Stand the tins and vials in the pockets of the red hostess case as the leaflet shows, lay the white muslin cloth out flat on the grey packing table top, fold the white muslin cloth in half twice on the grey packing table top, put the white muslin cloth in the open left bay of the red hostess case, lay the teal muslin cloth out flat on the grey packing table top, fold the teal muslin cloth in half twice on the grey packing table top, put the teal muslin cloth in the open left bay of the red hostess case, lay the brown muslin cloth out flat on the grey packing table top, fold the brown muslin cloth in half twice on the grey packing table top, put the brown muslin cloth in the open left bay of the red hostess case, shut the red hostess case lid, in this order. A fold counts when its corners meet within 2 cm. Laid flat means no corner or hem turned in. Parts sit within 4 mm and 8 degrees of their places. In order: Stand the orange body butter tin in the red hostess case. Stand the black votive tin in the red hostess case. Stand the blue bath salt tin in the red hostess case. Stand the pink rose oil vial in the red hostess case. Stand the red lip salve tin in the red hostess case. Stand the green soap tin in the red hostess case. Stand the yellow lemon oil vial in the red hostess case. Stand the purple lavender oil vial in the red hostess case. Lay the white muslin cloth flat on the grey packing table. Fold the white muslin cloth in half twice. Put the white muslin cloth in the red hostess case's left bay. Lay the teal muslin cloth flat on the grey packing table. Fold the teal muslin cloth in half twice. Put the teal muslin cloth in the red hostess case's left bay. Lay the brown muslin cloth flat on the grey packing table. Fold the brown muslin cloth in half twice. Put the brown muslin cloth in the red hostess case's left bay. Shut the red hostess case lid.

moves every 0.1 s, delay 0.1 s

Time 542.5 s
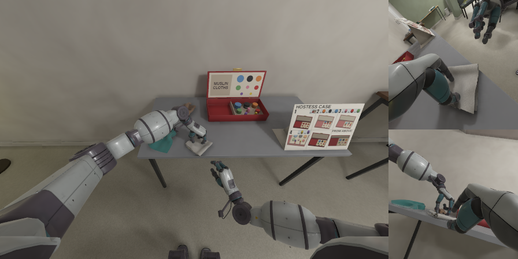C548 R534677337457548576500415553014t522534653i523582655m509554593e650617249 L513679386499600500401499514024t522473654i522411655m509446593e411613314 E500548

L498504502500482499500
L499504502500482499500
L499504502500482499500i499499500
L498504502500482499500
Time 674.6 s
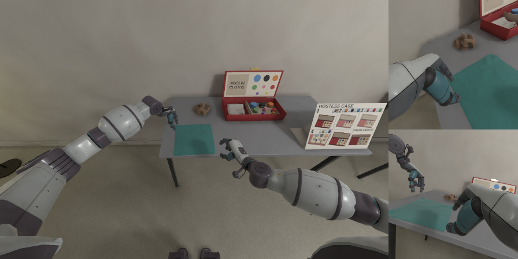C548 R546661357457578545500450587030t521524653i522593655m509555593e662597251 L474663409526595484486488402029t521476654i522407655m509445593e385605303 E500548

R492510501 L499499467513497495500
R492510502 L500500467513497495500
R492511502 L500502466513497495500
R492512502 L501503465514497496500e483513457
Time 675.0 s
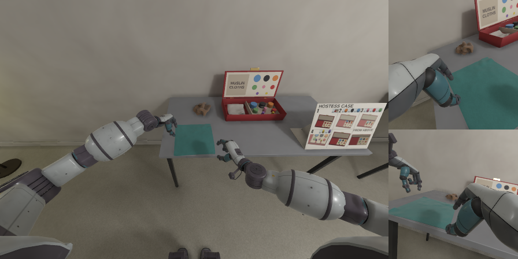C548 R543666358456578545500450586034t521521653i521596655m509555593e660602252 L475662396533594504490508401034t521479654i522405655m509445593e374610286 E500548

R493511502 L501504466514498496500e486515455
R493510503 L501504467514498495500e492519453
R493511504 L501507466513498495500
R494511504500500500500e493507506 L501508467514498496500
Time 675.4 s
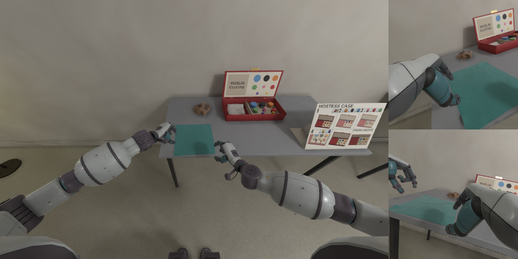C548 R540670359456578545500450586034t521520653i521596655m509555593e656607253 L475663384538590522494526404034t521479654i522405655m509445593e368617267 E500548

R495511503e494507505 L502510467514498496500e504524447
R497511503 L502513466513498496500
R498513501 L502518465510499497500
R499512500 L502523466507499498500
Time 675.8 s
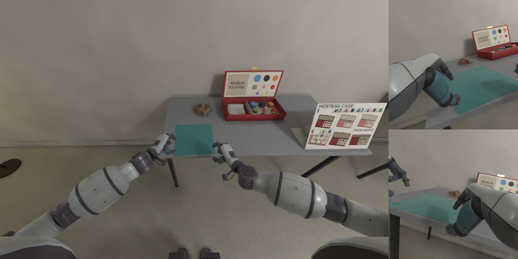C548 R538675360456578545500450586034t521520653i521596655m509555593e654610254 L476667368543581541499545411034t521479654i522405655m509445593e370627244 E500548

R499512499 L501527475504499499500
R500509500 L501529485
R500507502 L500524493
R500506501 L500518496
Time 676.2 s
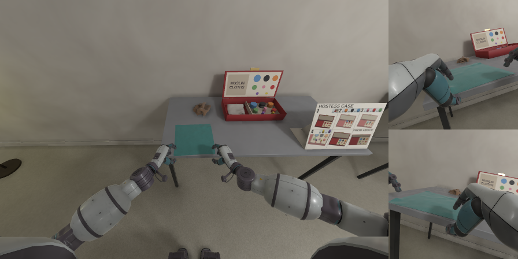C548 R538680360456578545500450586034t521520653i521596655m509555593e652613254 L477677359544578545500550413034t521479654i522405655m509445593e377635227 E500548

R500503500 L500510498
hold
hold
hold
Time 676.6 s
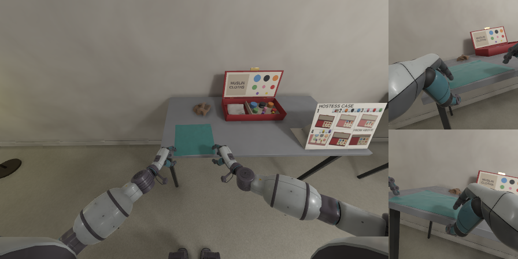C548 R538681360456578545500450586034t521520653i521596655m509555593e651614253 L477680358544578545501550413034t521479654i522405655m509445593e379637224 E500548

R500506500 L500506500e500500501
R500511500 L500510500
R500512500 L500511500
R500508500 L501508500
